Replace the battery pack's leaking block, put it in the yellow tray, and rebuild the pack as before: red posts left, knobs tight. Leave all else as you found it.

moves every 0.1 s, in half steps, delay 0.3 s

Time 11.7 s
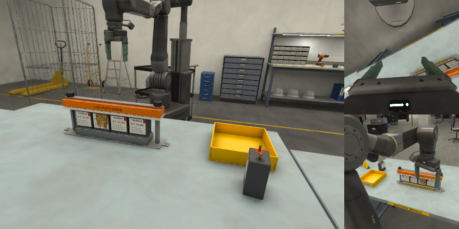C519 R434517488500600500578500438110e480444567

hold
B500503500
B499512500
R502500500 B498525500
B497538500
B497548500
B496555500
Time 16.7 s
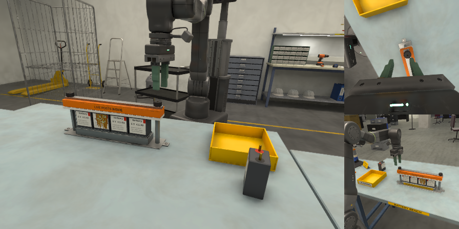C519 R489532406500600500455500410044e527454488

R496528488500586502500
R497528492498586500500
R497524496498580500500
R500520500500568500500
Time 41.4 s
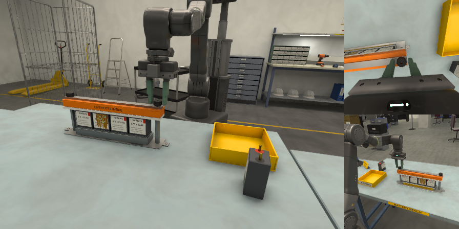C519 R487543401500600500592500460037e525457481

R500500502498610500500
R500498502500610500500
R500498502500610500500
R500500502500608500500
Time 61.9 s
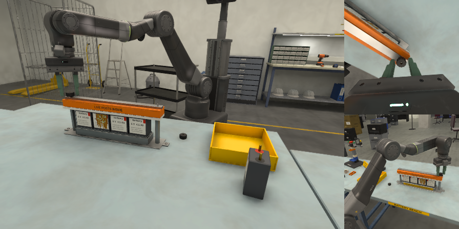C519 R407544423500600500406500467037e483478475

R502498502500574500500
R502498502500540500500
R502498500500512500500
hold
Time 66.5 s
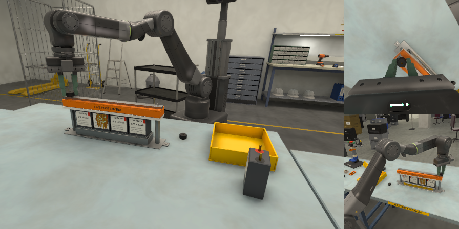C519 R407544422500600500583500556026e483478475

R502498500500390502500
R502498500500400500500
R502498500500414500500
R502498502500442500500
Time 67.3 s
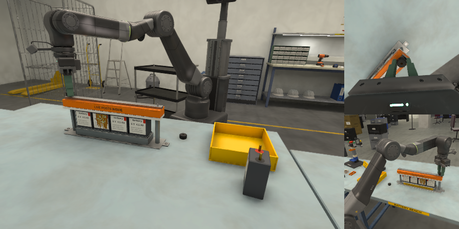C519 R407544422500600500447500585026e483478475

hold
hold
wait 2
R502498500
hold
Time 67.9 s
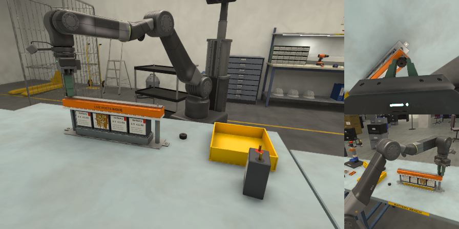C519 R407544422500600500443500582026e483478475

R502498502500518500500
R502498502500548500500
R502498502500578502500
R502498500500598502500
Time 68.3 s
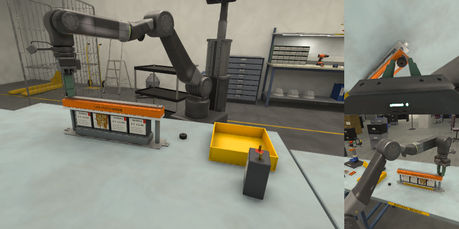C519 R407543422500600500444500583036e483478475

R502498500500606500500
R502498502500610500500
R500500502500610500500
R502498502498610500500
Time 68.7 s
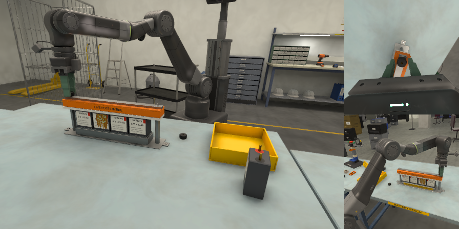C519 R408543422500600500503500600036e484478475

R502498502500610500500
R502498502500610500500
R502500500500610500500
R502498502500610500500
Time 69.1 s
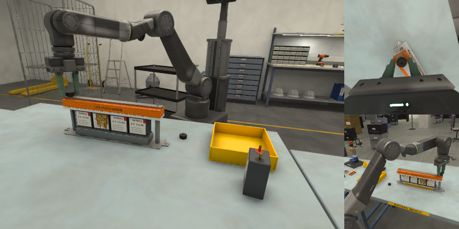C519 R407543422500600500575500566036e483478475

R502498502500610500500
R502498502500610500500
R502498502500608500500
R502498502500608500500
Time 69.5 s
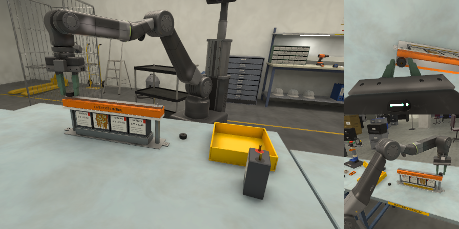C519 R407543422500600500599500489036e483478475

R502498500500610500500
R500498500500610500500
R500498502500610500500
R502498502500610500500
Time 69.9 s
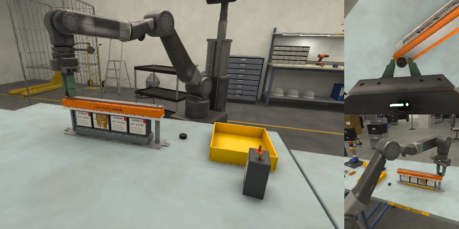C519 R408543422500600500559500419036e484478475

R502498502500610500500
R502498502498610500500
R502500502498610500500
R502498502500610500500
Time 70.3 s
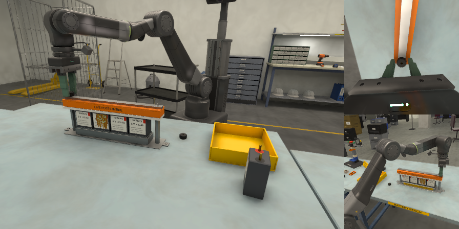C519 R407543422500600500480500402036e483478475

R502498500500610500500
R502498500500610500500
R502498502500610500500
R502498502500610500500
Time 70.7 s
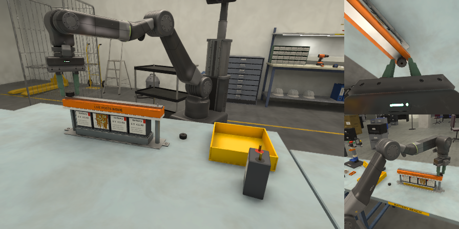C519 R407543422500600500414500448036e483478475

R502498502500600500500
R502498502500584500500
R500498502500556500500
R500498500500524500500
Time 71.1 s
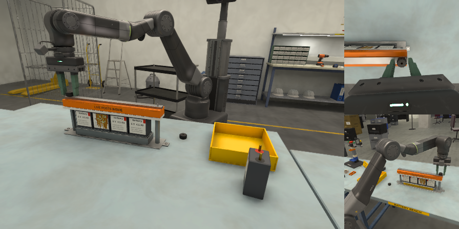C519 R407543422500600500402500518036e483478475

R502498500500506500500
hold
R502500502500500502463
hold
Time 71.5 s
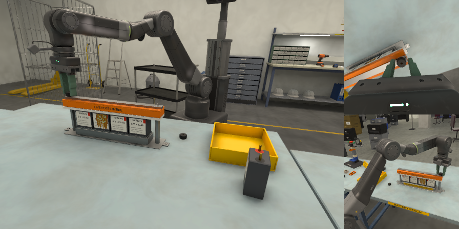C519 R407543422500600500419500558036e483478475

R502498502
hold
hold
R502496502500480500500
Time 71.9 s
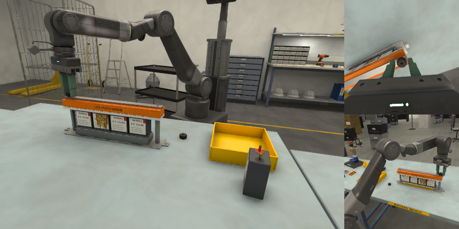C519 R407544422500600500419500558028e484478475

R502496502500450500500
R502496502500422500500
R502496502500404500500
R502496502500394500500
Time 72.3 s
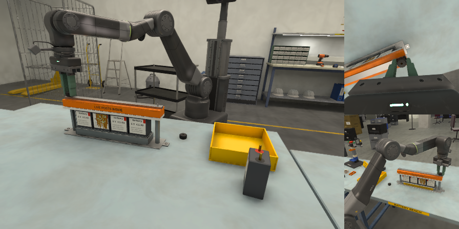C519 R407544422500600500413500549026e484478475

R502496502500390500500
R502496502500390500500
R502496502500390500500
R502496502500390500500
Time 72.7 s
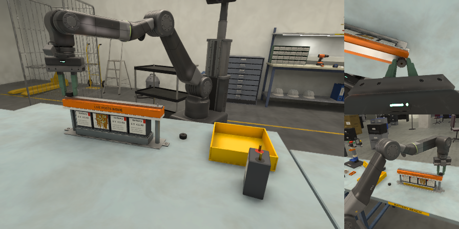C519 R407544422500600500402500478026e484477475

R502496502500390500500
R502496502500390500500
R502494502500390500500
R502494502500390500500
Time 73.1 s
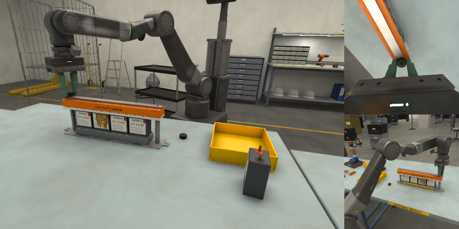C519 R407544422500600500442500419026e484477476

R502494502500390502500
R502494502500390502500
R502494502500390502500
R502494502500390502500
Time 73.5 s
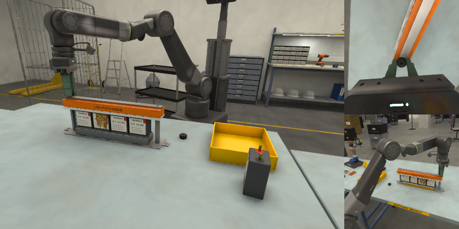C519 R407543422500600500531500405026e483478476

R502494500500392502500
R502494500500392502500
R502494500500390502500
R502494502500390502500
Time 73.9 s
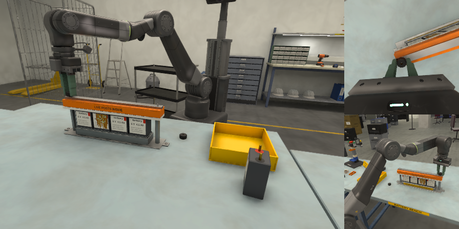C519 R407543422500600500586500449026e483478475

R502492502498390500500
R502492502498390500500
R502492502498390500500
R502492500500390500500
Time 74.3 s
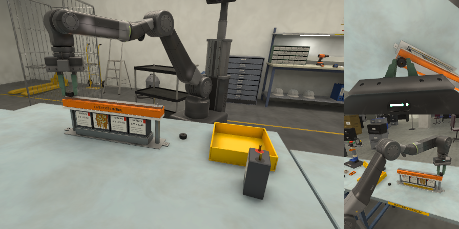C519 R407543422500600500592500538026e483478475

R502492500500390500500
R502492500498390500500
R502492502498390500500
R502492502500400500500
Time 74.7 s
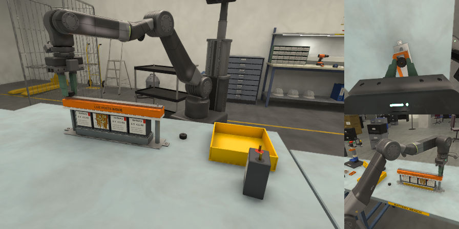C519 R407543422500600500534500594026e483478475

R502492502500414500500
R502492502498442500500
R502492502500476500500
hold
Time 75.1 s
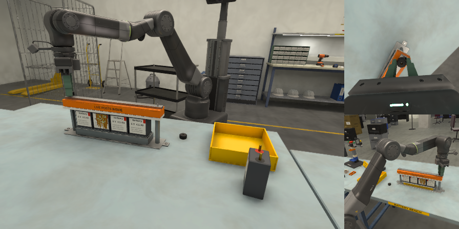C519 R407543422500600500459500591026e484478475

hold
R502498502500500500500
hold
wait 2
R502498502500500500511
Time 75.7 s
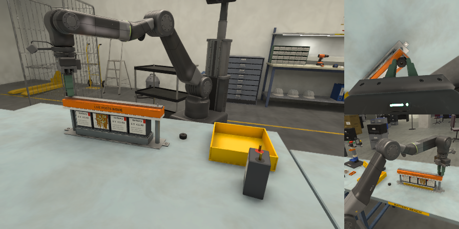C519 R407543422500600500443500582026e484477475

hold
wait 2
R502500500500504500500
R502496500500528500500
R502494502500558500500
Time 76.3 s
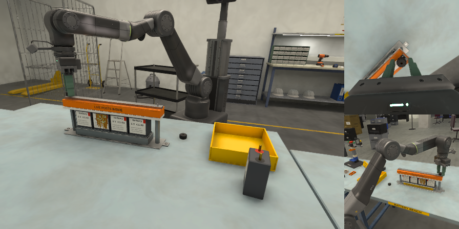C519 R407543422500600500443500582037e484478475

R502494502500584500500
R502496502498600500500
R502498502498608500500
R502500502500610500500
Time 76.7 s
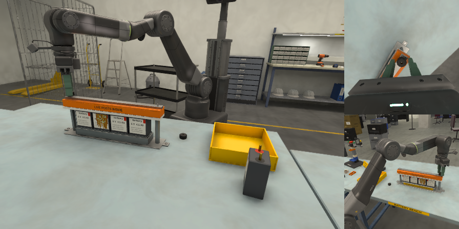C519 R407543422500600500470500595037e483478475

R502500500500610500500
R502498500500610500500
R502498502500610500500
R502498502500610500500
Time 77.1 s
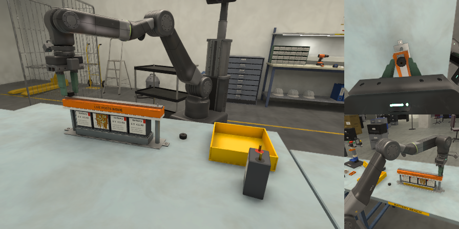C519 R407543422500600500548500588037e484477476

R502498502500610500500
R502498502500610500500
R502498502500610500500
R502500502500610500500
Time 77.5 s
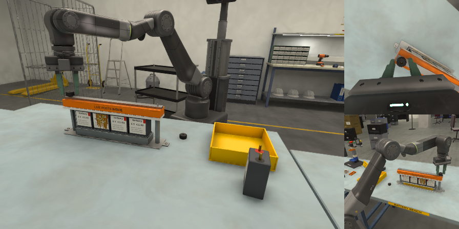C519 R407543422500600500597500524037e484477475

R500500500500610500500
R500498500500608500500
R502498502498608500500
R502500502498610500500
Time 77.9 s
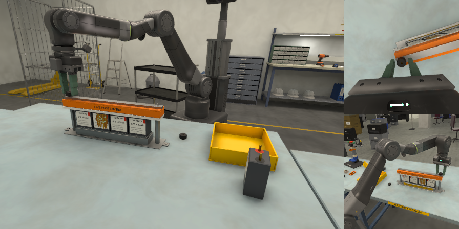C519 R408543422500600500588500453037e484477475

R502498502500610500500
R502498502500610500500
R502498502500610500500
R502498502500610500500
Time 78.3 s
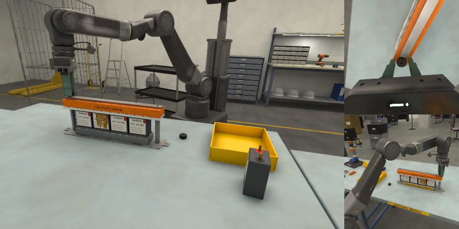C519 R407543422500600500515500401037e484477476

R502500500500610500500
R502500500500610500500
R502498502498610500500
R502498502498610500500
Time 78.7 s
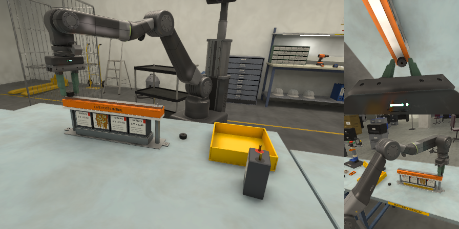C519 R407543422500600500438500422037e483478475

R502498502500610500500
R500500500500608500500
R500500500500596500500
R502498502500578500500
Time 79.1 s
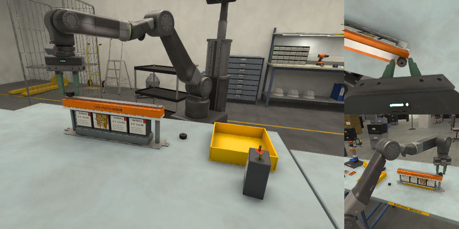C519 R408543422500600500400500493037e484477476

R502498502500546500500
R502498502500518500500
hold
hold
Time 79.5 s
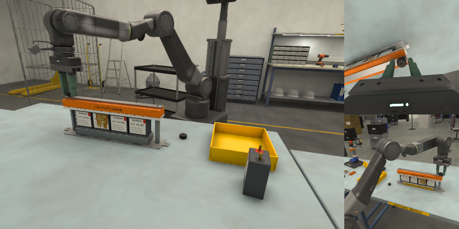C519 R407543422500600500417500555037e483478475

R502498502500498502463
hold
R502498502500500500500
hold
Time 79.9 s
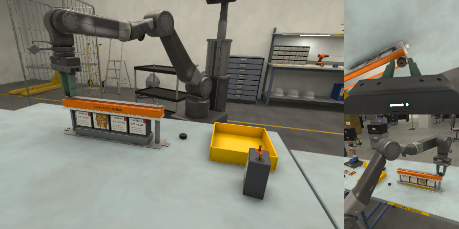C519 R407543422500600500419500558037e483478475

hold
hold
R502498500500496500500
R502498500500472500500
R502498500500442500500
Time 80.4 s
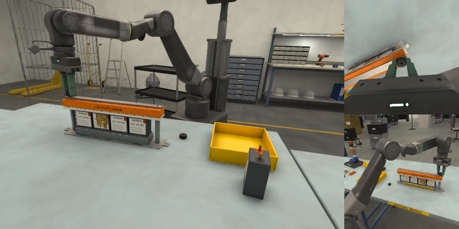C519 R407543422500600500419500558026e484477475

R502498500500416500500
R502498500500398500500
R502498500500392500500
R502496500500390500500
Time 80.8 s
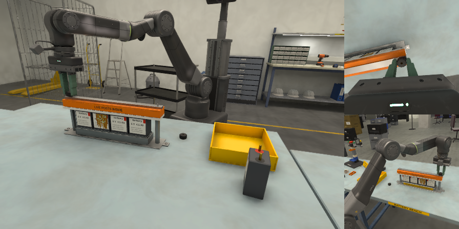C519 R407543422500600500405500532026e484478475

R502496500500390500500
R502496500500390500500
R502496502500390500500
R502496502500390500500
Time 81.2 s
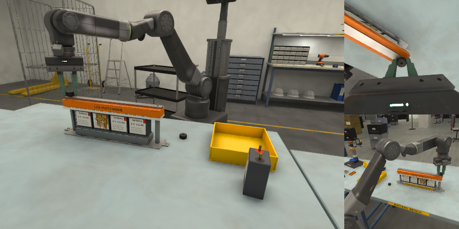C519 R407543422500600500407500462026e483478475

R502496502500390500500
R502496502500390500500
R502496502500390500500
R502496502500390500500
